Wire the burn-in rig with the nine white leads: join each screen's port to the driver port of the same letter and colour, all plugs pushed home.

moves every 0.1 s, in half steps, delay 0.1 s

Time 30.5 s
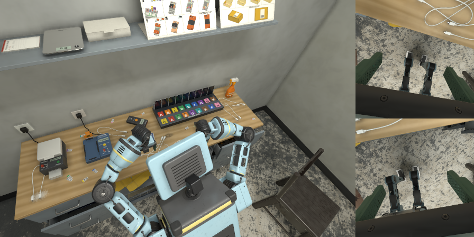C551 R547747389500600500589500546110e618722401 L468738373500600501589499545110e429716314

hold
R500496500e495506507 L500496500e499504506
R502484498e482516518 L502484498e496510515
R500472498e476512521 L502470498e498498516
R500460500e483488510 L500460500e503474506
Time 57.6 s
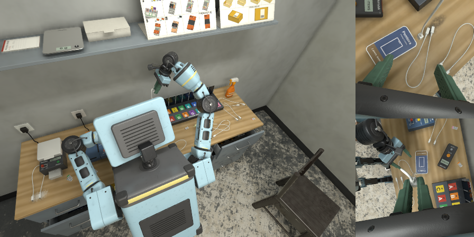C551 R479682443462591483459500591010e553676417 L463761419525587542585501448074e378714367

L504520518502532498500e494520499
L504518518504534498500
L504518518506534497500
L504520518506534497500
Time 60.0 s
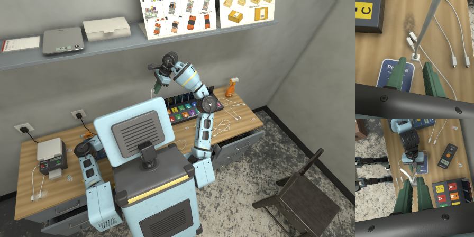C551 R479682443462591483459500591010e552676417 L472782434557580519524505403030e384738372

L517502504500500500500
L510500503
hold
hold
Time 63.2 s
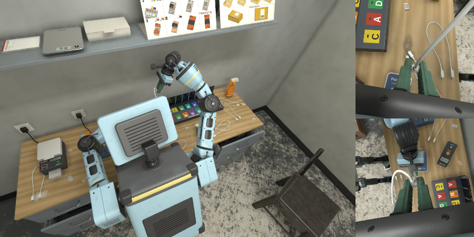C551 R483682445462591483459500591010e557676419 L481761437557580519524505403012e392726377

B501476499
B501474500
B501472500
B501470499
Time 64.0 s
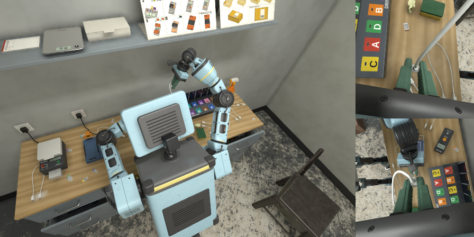C551 R506682456462591483459500591010e579676430 L503761448557580518524505403012e414726388

B502462499
B501462499
B501461500
B502461500
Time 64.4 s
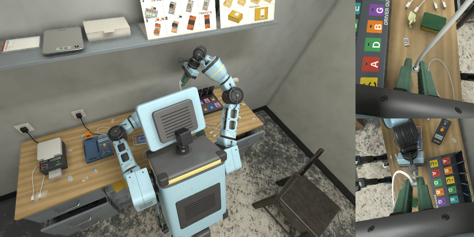C551 R521682464462591483459500591010e595676437 L518761455557580518524505403012e429726395

B502462499
B501463499
B501463500
B501464500
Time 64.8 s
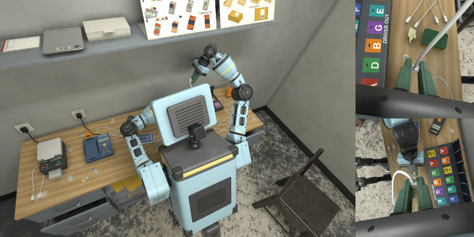C551 R536682471462591483460500592010e610676444 L534761462557580518524505403012e444726403

B501466499
B502467499
B502469500
B501471500
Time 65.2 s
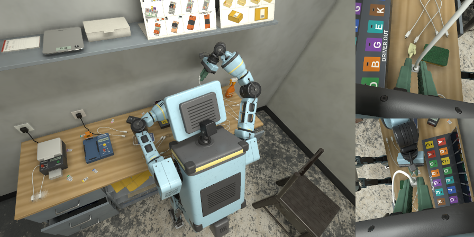C551 R551682477462591483460500592010e624676450 L548761469557580518524505403012e458726409

B501474499
B501477499
B501480500
B500482500
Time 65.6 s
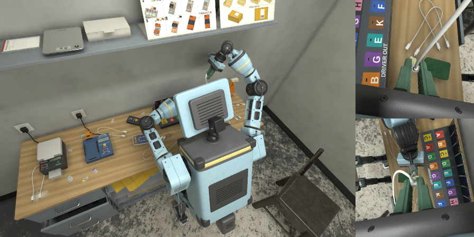C551 R561682483462591483460500592010e635676456 L559761474557580518523505403012e469726415

B500485500
B500488500
B501492500
B501495500
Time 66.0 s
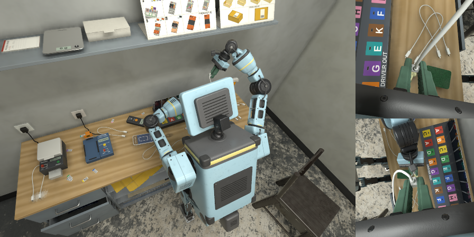C551 R568682485462591483460500592010e641676458 L565761477557580518523505403012e475726417

hold
hold
hold
hold
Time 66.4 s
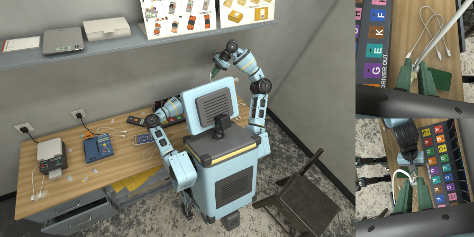C551 R568682486462591483460500592010e642676459 L566761478557580518523505403012e476726418

hold
hold
R498502502 L490502503498494502500
R494506503 L477506507495486505500
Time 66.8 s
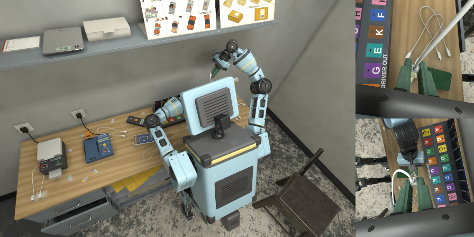C551 R568682486462591483460500592010e642676459 L566761478557580518523505403012e476726418

R489512507 L460510515489474507500
R483518510 L444514521485462510500
R479522513 L429516525485452512500
R478524515 L419520528486446514500
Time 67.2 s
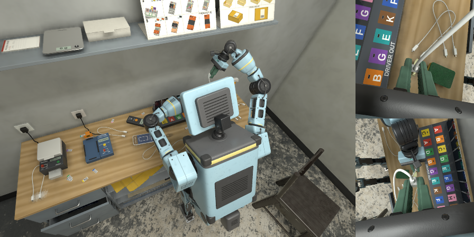C551 R566684488462591483460501592010e641677460 L558763481549584522541500409012e474724417

R476526515 L415520529488442514500e484470486
R476526517 L415520531491440511500
R476524515 L415520533495438509500
R476526515 L420522536497438508500
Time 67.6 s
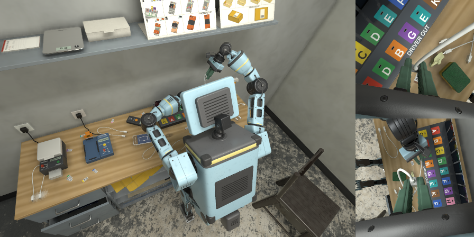C551 R561690491462591483460500592010e637678462 L539767487529590531576498435012e470719414

R474526515 L427516547501438508500
R476526517 L438512556503438506500e524488515
R478526517500502502500 L450512567506438503500e537494524
R476526515 L459512574510438503500e548502528
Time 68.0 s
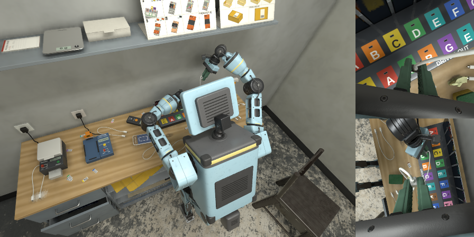C551 R556696494462591483460500592010e633681464 L523771497508592539597502477012e472717415

R476524515 L465520571514442502500e552508530
R476526517 L470532564516446502500
R476526515 L478542551516454500500
R478528515 L486548536514464500500
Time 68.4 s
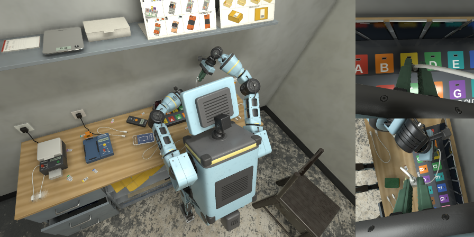C551 R550701498461590483460500592010e629684465 L515775513488587547598503521012e483719421

R480522515 L493544521510478501500
R481518510 L497534508506490499500
R487512508 L498526502
R493508505 L500514500
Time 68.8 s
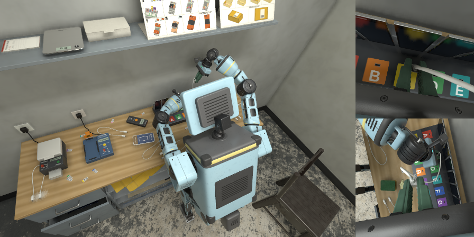C551 R546706501461591483460500592010e624686467 L513785518479584550592500539012e489725424

L502508500
hold
hold
hold
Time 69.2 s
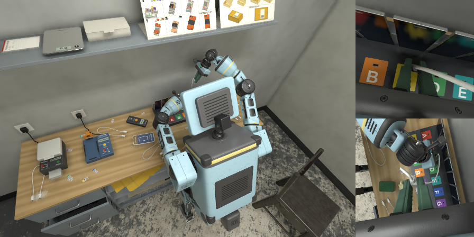C551 R545707502461591483460500592010e623687467 L513787518479584550592500539012e489727424

L498502496498500500500
L495506493
L493512491498498498500
L493516491
L497514494
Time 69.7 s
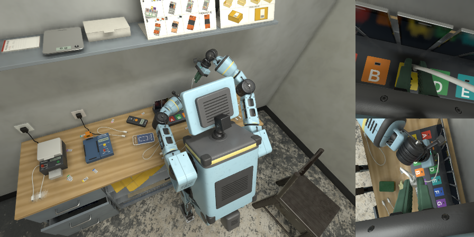C551 R545707502461591483460500592010e623687467 L512788517479584549592500540012e488727423

L500510498498500500500
R500500500
hold
hold
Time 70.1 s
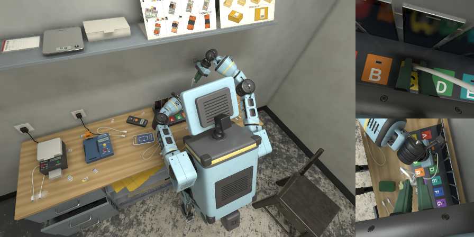C551 R545707502461591483460500592010e623687467 L512790516479585548592500540012e487728423

L496504500
L496510502502500498500
L496514502
L498514500
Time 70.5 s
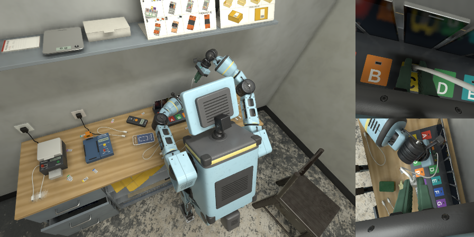C551 R545707502461591483460500592010e623687467 L511792516480585549592499540012e487729423

L501510494
L505506491
L505508495
L504508501
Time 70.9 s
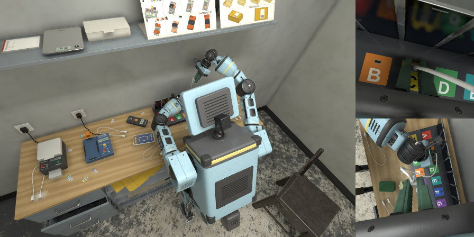C551 R545707502461591483460500592010e623687467 L511793516479584549592499540012e486730423

L506508503e511498505
L506510503
L502516500
L496520497500502498500
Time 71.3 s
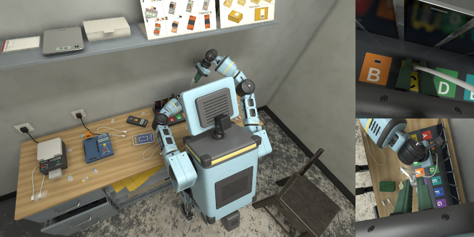C551 R545707501461591483460500592010e623687467 L511793516479585549591500540012e487729423

L496528497
L498536498
hold
L498536498
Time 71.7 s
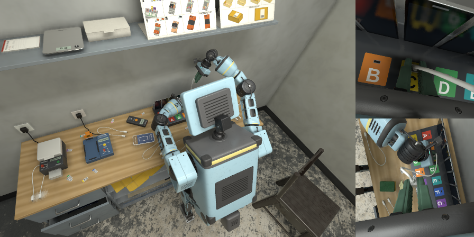C551 R545707501461591483460500592010e623687467 L511793516480584551592498540012e486730423

hold
L498534498
hold
L498536500
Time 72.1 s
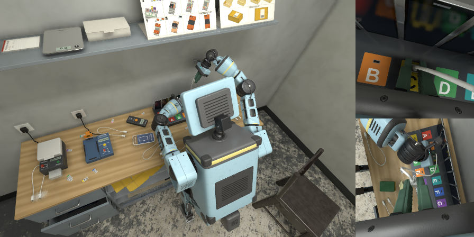C551 R545707501461591483460500592010e623687467 L511794516480584550592498540012e486730423

L500538500
hold
hold
L500540500
L498542500
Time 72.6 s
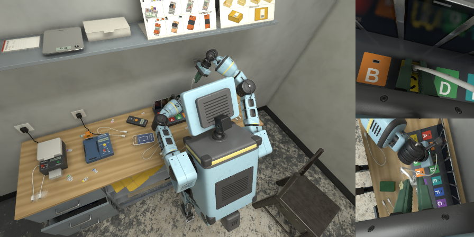C551 R545707501461591483460500592010e623687467 L512794516479584550592499540012e487730423

hold
hold
L500520500
L500502498
L500498498
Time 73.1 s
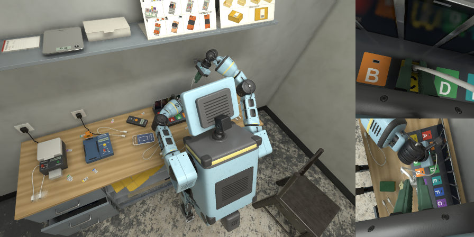C551 R545707501461591483460500592010e623687467 L512794516479584550592499540012e487730423

hold
hold
hold
L500500500500500500500
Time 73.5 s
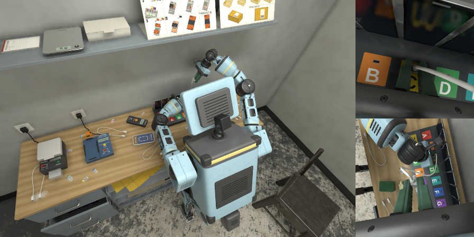C551 R545707502461590483460500592010e623687467 L512794516479585549592499539012e487730423

hold
hold
hold
L500500500500500500510
L500500500500500500508
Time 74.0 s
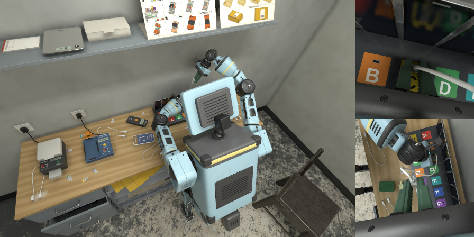C551 R545707502461591483460500592010e623687467 L512794516479585549592500539013e487730423

hold
hold
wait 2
L500496496
L501488492498500498506
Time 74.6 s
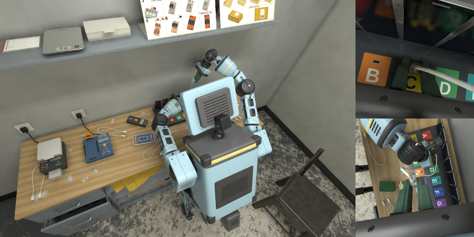C551 R545707502461591483460500592010e623687467 L511794516479585549592500539020e487730423

L504472483
L509458475
L512442464
L510432452
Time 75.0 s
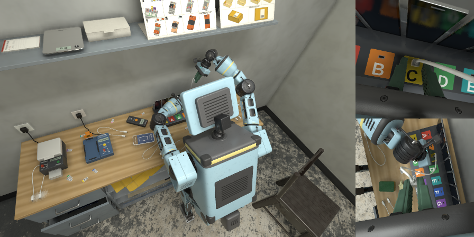C551 R545707502461590483460500592010e623687467 L513788512480585549592499539026e483726422

R498502498 L503432439e458442473
R494502497 L491436431e451446466
R485506496 L480444422e442456457
R473510493500502502500 L470452417498500500503e439464449
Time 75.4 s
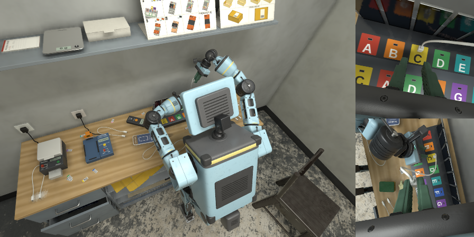C551 R545708501461590483460500592010e623687467 L513774500480585549592499539026e474715416

R461516491500502504500 L461458414e436470441
R452520486500500504500 L457462413496498499503e435472433
R446522485501500506500 L451460415494498497500e441472431
R442524485499502506500 L445462418489500495504
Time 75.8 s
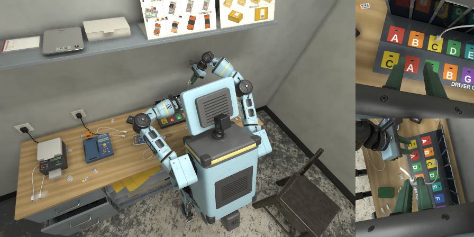C551 R537711499459590484461499592010e619688467 L505764482480585548592499540032e460708403

R441524483499502506500 L444464420489500495500
R441524483501502506500 L442464421489500495504
R442524485501502506500 L442464421487500496500
R441528483501502506500 L440462421487500496504e461492416
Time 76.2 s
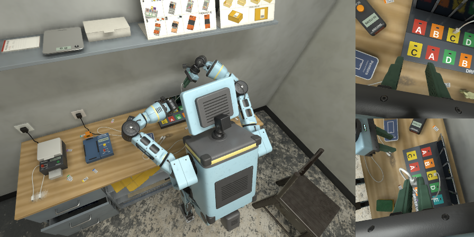C551 R524716496455588484462497593010e612691467 L493755464483589543592499540040e447705387

R437534484501502508500 L440462421489500495500e467492413
R433542480501502508500 L442462421489500495504e471496413
R429552479501504510500 L442464423489500495500
R427562477501504512500 L440464421490500497504
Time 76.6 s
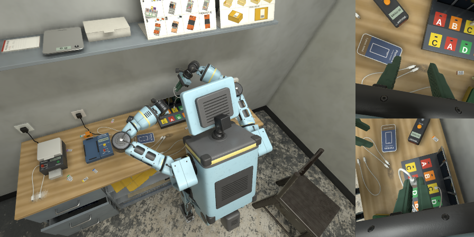C551 R510724492450585485464495593010e604695466 L480747447486592536592499540048e439704368

R425568477502504514500 L442464423490500497500
R422572475502506514500 L444462424489500495500
R422570475504506514500 L451468434489500495500
R426572475501504512500 L459474445492500497503
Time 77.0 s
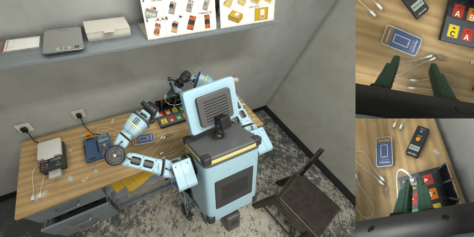C551 R493738487442580488468490594010e597703466 L467739430488595529592499539052e435707350

R441578479499502510500 L469482462494500499500
R458584485 L481488476
R483590492496498502500 L491494489498500500500
R503596496492494499500 L498498496
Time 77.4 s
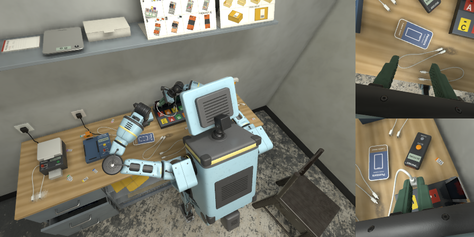C551 R480755482436576489470488595010e589713465 L460734421490596525592499539055e435709342

R522596499489492495500
R534590500489492493500
R538574499491492495500
R536562500494492497500
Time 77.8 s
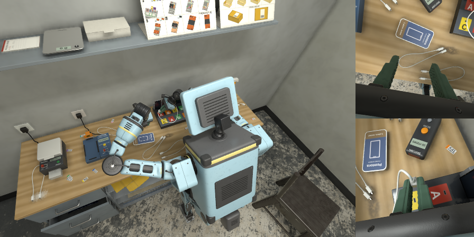C551 R483776482439577481465496593010e590726467 L460734420490596524592500539055e435710342

R529546502496496497500
R520532501496498499500
R512520501
R506512499
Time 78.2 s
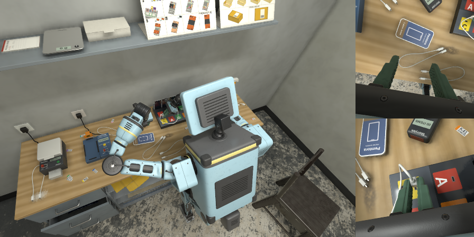C551 R490786482441577475461500592010e594732469 L460734420490596524592500539055e435709342

R500506500
hold
hold
hold
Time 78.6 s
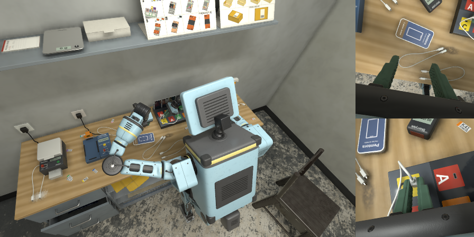C551 R490788482441577475461500592010e594733469 L460734420490596524592500539055e435710342

R502506498500498500500
R501512496
R501514496500498498500
R502514498502496498500
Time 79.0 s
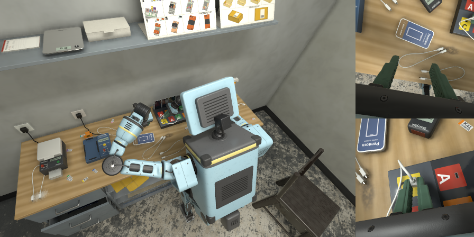C551 R491790481441577474460500592010e594734469 L460734420490596524592500539055e435710342

R500516498
R500514498500500500500
R496508499
R494504499
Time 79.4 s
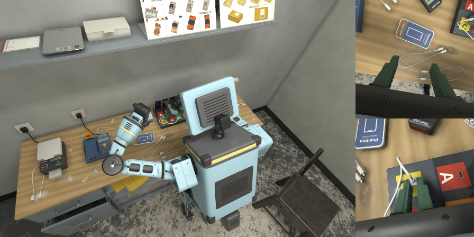C551 R490793481442577474459500591010e594735468 L460734420490596524592500539055e435710342

R492506497
R492510497
R498514500
R506520501
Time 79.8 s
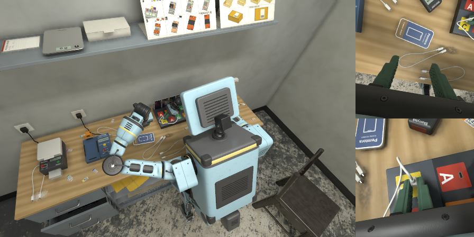C551 R490793481442577474459500591010e592736468 L460734420490596524592500539055e435709342

R506528503
R504536501
R502538502
hold
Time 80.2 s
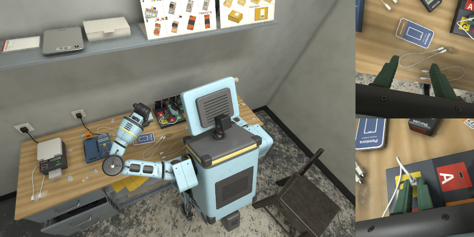C551 R490794481440575473459499591010e594737468 L460734420490596525592500539055e435709342

hold
hold
R502536500
R500538500
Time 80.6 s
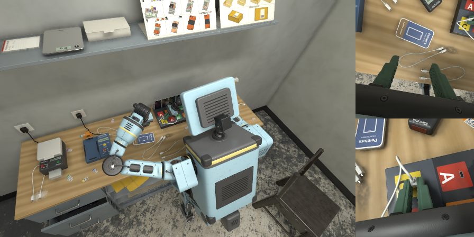C551 R490794481440575473459500591010e594738468 L460734420490596524592500539055e435710342

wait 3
R500540500
R500542500
R500544500
hold
hold
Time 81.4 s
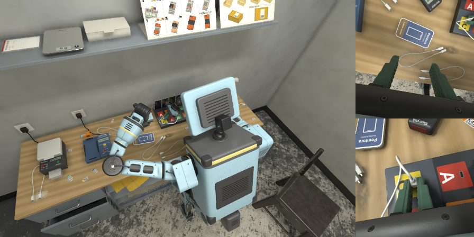C551 R490794481440575474459499591010e593738468 L460734419490596525592500539055e435710342

R500520500
R500502500
R500498500
hold
hold
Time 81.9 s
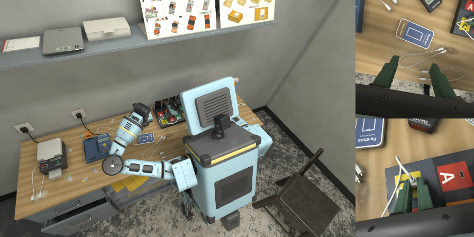C551 R490794481442577474459500591010e593737468 L459734420490596524592500539055e435710342

hold
R502496500500500500510
hold
hold
